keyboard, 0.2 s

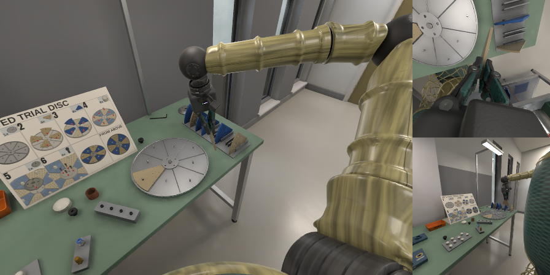R 10 412 538, 18 98 7, 95 -19 24, 6. Base. Head -31 41. Camera 613, 0 65 76, 100 0 0

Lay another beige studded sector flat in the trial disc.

> a24 f21 s29 i2 q17 l3 x6
